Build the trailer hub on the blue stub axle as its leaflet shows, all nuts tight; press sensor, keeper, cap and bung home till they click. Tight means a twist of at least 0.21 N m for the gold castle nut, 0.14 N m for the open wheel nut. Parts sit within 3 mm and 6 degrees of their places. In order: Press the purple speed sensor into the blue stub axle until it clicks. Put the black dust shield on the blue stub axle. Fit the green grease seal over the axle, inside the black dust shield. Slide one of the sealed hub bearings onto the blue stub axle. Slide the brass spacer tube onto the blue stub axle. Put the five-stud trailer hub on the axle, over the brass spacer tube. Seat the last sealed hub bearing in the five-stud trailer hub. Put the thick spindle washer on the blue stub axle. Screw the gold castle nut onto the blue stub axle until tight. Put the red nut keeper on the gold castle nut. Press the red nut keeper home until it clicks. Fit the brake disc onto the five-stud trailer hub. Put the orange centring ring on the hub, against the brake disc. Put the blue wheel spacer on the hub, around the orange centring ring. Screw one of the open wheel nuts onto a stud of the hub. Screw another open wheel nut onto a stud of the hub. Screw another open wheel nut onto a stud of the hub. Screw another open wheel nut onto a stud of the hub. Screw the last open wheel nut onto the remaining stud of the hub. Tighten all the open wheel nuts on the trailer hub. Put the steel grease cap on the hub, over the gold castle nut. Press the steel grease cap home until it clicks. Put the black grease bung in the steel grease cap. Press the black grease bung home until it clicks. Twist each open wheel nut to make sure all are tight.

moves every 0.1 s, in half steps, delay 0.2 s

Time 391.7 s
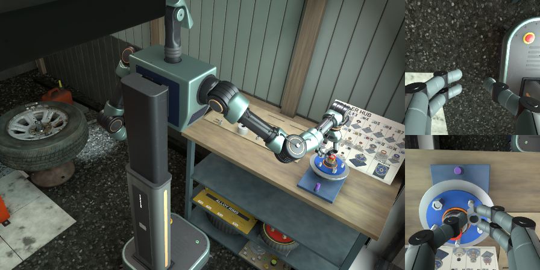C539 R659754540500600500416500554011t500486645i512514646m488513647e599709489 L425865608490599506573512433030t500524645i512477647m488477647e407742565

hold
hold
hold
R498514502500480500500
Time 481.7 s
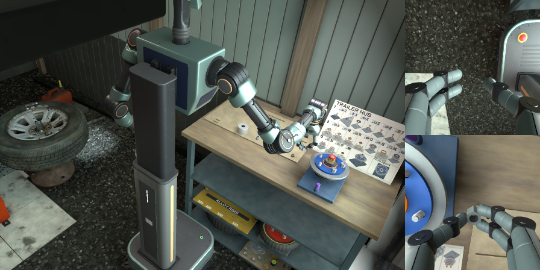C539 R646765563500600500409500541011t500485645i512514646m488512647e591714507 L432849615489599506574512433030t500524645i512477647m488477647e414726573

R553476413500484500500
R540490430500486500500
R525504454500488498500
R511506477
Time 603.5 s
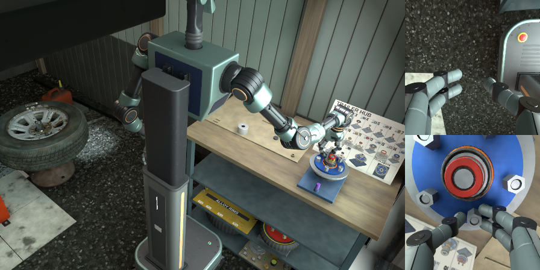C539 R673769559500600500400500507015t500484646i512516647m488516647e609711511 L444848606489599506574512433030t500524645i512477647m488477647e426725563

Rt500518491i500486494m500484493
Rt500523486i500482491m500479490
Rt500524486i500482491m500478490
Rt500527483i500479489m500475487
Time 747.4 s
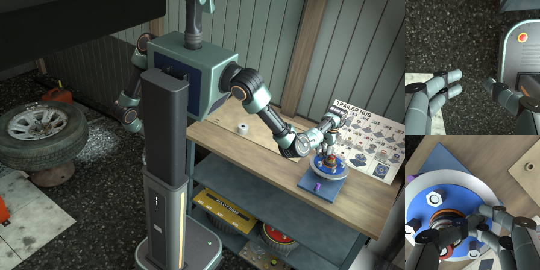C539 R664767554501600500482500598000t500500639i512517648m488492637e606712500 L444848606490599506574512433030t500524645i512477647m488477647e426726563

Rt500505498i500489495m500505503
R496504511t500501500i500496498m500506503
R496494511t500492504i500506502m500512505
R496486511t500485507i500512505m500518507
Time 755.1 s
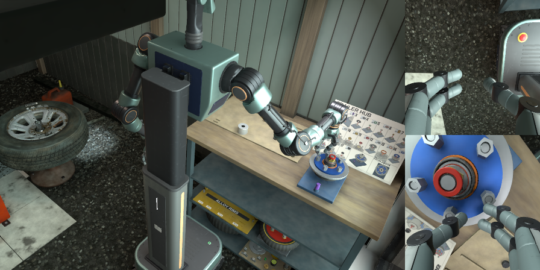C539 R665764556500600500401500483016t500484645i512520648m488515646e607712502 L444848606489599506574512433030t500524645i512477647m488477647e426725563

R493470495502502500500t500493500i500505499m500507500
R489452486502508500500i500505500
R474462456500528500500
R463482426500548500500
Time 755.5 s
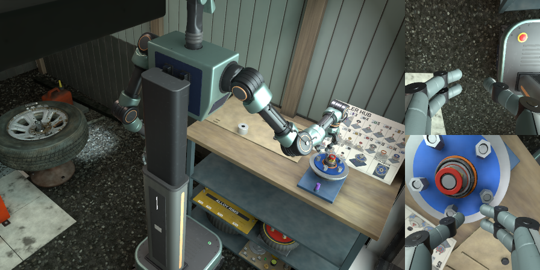C539 R664760556500600500401500485023t500479645i512519646m488519646e607711501 L444848606489599506574512433030t500524645i512477647m488477647e426725563

R477496405500556500500
R502502403502554502500
R517522427502542502500
R519546457500528500500
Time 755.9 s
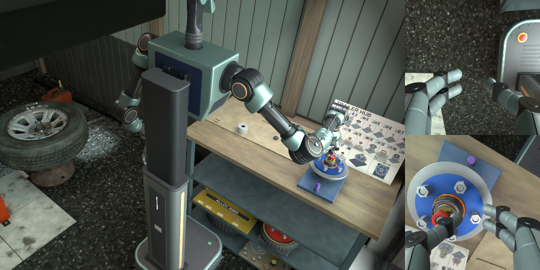C539 R660757540501600500401501517027t500477645i512521647m488522647e609701481 L444848606490599506574512433030t500524645i512477647m488477647e426725563

R511556483
R501550496500504500500
R498530500
hold
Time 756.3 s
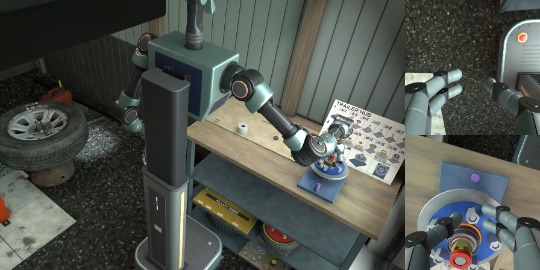C539 R663766532500600501406500534027t500477645i512521647m488522647e609696474 L444848606489599506574512433030t500524645i512477647m488477647e426725563

hold
hold
R497498497
hold
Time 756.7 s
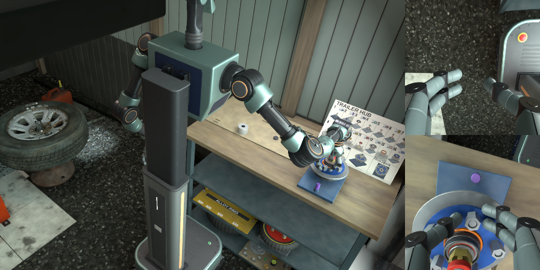C539 R663769532500600501406500534027t500477645i512521647m488522647e608699476 L444848606489599506574512433030t500524645i512477647m488477647e426725563

hold
R498496498
hold
hold
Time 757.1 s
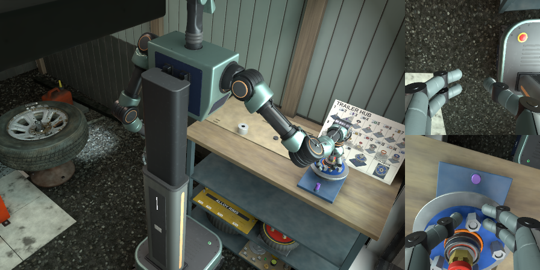C539 R663769532500600501406500534027t500477645i512521647m488522647e608698475 L444848606489599506574512433030t500524645i512477647m488477647e426725563

Rt500504500i500496500m500496500
Rt500505500i500495500m500495500
Ri500495500
R498498500t500505500i500495500m500495500
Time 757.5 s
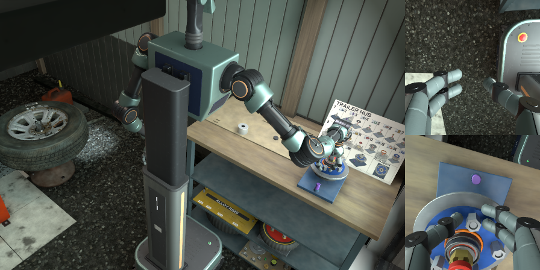C539 R663769532500600501406500534023t500479645i512519647m488520647e608698475 L444848606489599506574512433030t500524645i512477647m488477647e426725563

Rt500505500i500495500m500495500
Rt500505500i500495500m500495500
Rt500505500i500494500m500495500
Rt500499500i500494500m500499500
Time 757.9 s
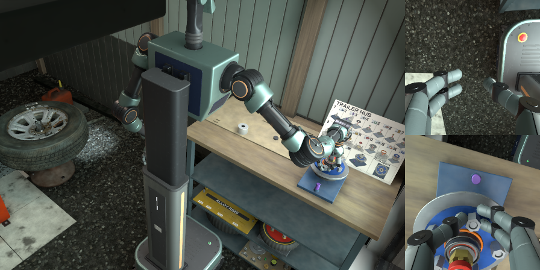C539 R663769532500600501406500534012t500485645i512513647m488515647e608698475 L444848606489599506574512433030t500524645i512477647m488477647e426725563

Rt500499500i500494500
Rt500501500i500499500m500498500
Rt500511496i500494497m500492497
Rt500519492i500489494m500485494
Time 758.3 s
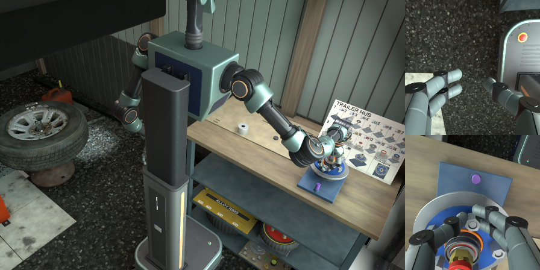C539 R663769532500600501406500534007t500486646i512507647m488513647e608698475 L444848606489599506574512433030t500524645i512477647m488477647e426725563

Rt500523488i500485491m500481491
Rt500520489i500489494m500480491
Rm500478490
Ri500495498
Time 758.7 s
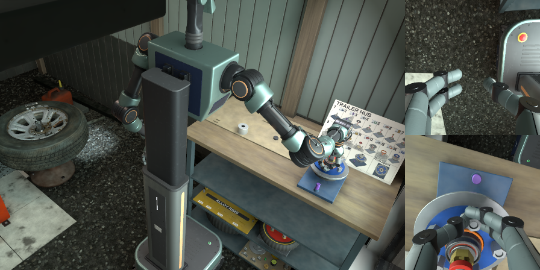C539 R663769532500600501406500534000t500491644i512497641m488513647e608698475 L444848606489599506574512433030t500524645i512477647m488477647e426725563

Rt500518491
Rt500517491m500476489
hold
Rt500519490m500478490
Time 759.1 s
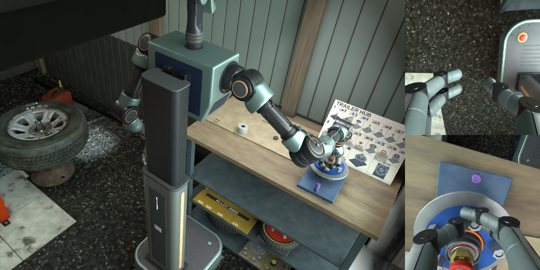C539 R663769532500600501406500534000t500493644i512492639m488514648e608698475 L444848606489599506574512433030t500524645i512477647m488477647e426725563

hold
Rm500477490
Rt500517490m500476489
Rt500516491m500475489
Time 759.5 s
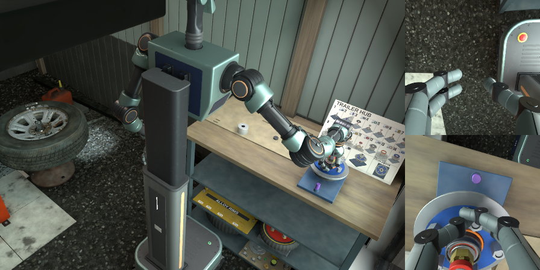C539 R663769532500600501406500534000t500494643i512491639m488515648e608698475 L444848606489599506574512433030t500524645i512477647m488477647e426725563

Rt500517490
R496498499498512500500m500475489
R494498499498524500500
R494498499498532498500
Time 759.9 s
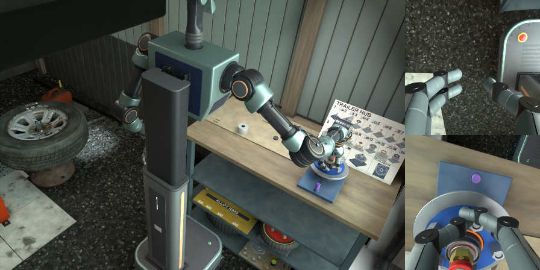C539 R663769532500600501406500535000t500495643i512491639m488516648e608698475 L444848606489599506574512433030t500524645i512477647m488477647e426725563

R494498499500532498500
R494498499500532498500
R496498499500530500500
R498498500500520500500
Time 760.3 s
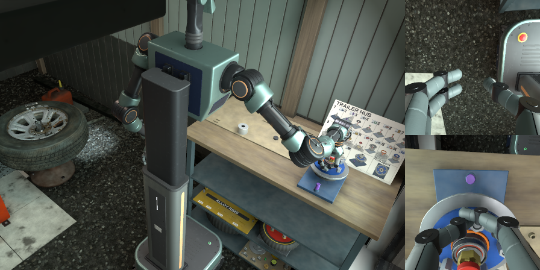C539 R662769532500600501416500555000t500496642i512491639m488517649e608698475 L444848606489599506574512433030t500524645i512477647m488477647e426725563

Rt500514492
R503498505500500498500t500510494i500500501
Rt500511494
Ri500499500
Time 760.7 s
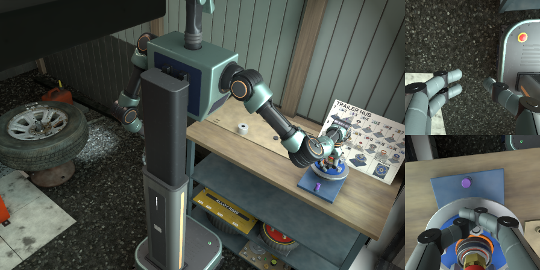C539 R661769531500600500423500564000t500501640i512491639m488516648e607698475 L444848606490599506574512433030t500524645i512477647m488477647e426725563

Rt500508495m500482493
R505490505t500503498i500500499m500494498
R505482505t500499500i500501500m500501500
R508476507t500498500i500503501m500502500
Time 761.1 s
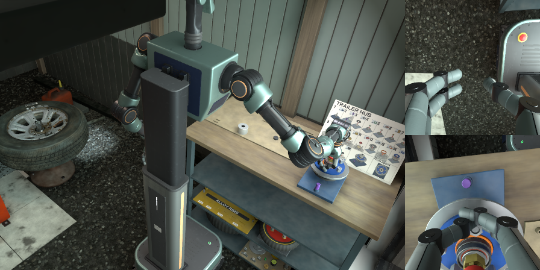C539 R661769531500600500423500564000t500501640i512490639m488515648e607698474 L444848606490599506574512433030t500524645i512477647m488477647e426725563

R506472507t500496500i500506501m500502499
R501476504t500492501i500514503m500502498
R498478502t500490503i500517505m500500498
R498486500t500489504i500517506m500498499
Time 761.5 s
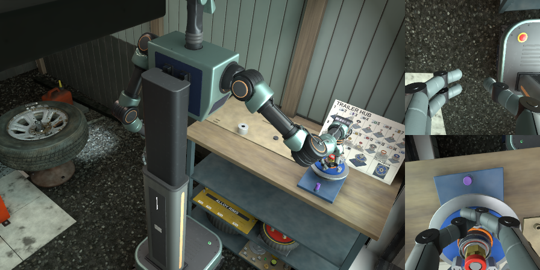C539 R662765532501600500423500564000t500498641i512493639m488518648e609695474 L444848606489599506574512433030t500524645i512477647m488477647e426725563

Rt500489504i500516507m500496500
Ri500511504
hold
R498498502500498500500t500494501i500507501m500503500
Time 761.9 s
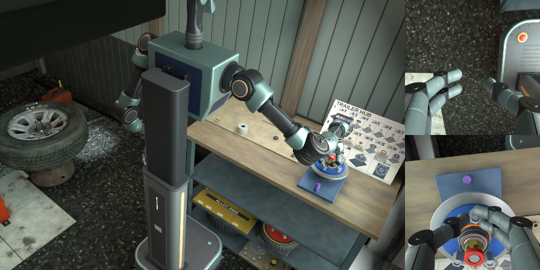C539 R662763532501600500423500564010t500486644i512511645m488517647e610693473 L444848606489599506574512433030t500524645i512477647m488477647e426725563

R504502507500488502500t500494501i500506501m500505500
R507510513498478502500
R504526511498482500500
R499536506500492500500
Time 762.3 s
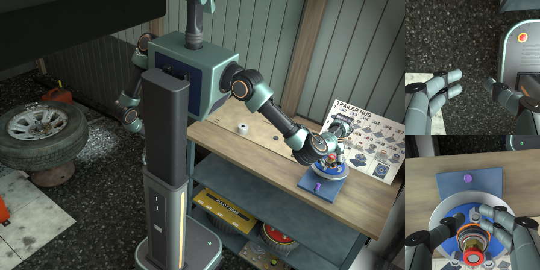C539 R663764533500600500420499559021t500480645i512518647m488519647e610694474 L444848606489599506574512433030t500524645i512477647m488477647e426725563

R496528501
hold
hold
hold
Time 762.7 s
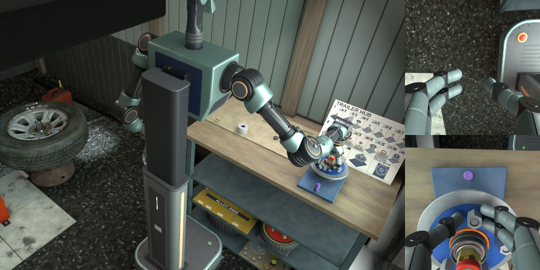C539 R663770534499600500416499555023t500479645i512519647m488520647e607701479 L444848606489599506574512433030t500524645i512477647m488477647e426725563

hold
R500498502500502500500
R502498502
hold
hold
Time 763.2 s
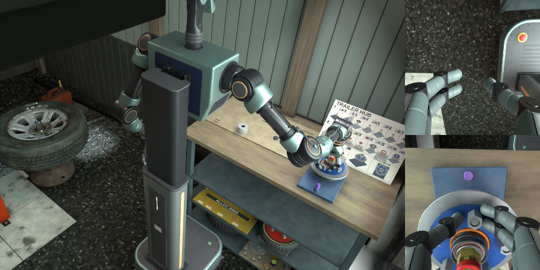C539 R663770534499600500416499555023t500479645i512519647m488520647e607701479 L444848606489599506574512433030t500524645i512477647m488477647e426725563

hold
R498498502
hold
hold
hold
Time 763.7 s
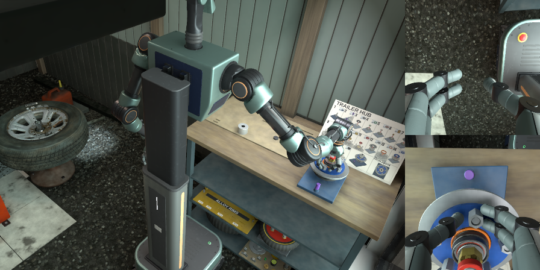C539 R664770534499600500417499555023t500479645i512519647m488520647e607702479 L444848606489599506574512433030t500524645i512477647m488477647e426725563

Rt500510500i500492500m500491500
hold
R500498500
R500498500i500495499
hold
